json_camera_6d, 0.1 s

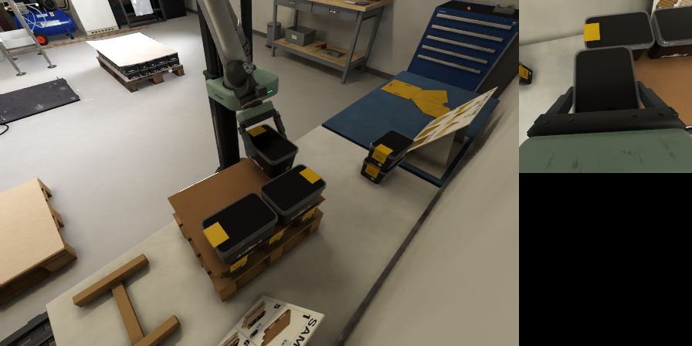R 29 -87 713, 40 90 18, -80 43 -42, 109. Base. Camera 1484, 0 -69 -73
{"arm": {"position": [0.029, -0.087, 0.713], "rotation": [0.452, -0.025, -0.891, -0.799, 0.433, -0.418], "gripper": 0.109}, "base": [0.000, 0.000, 0.000]}

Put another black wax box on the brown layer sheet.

{"arm": {"position": [0.029, -0.075, 0.727], "rotation": [0.451, -0.027, -0.892, -0.799, 0.434, -0.417], "gripper": 0.090}, "base": [0.000, 0.000, 0.000]}
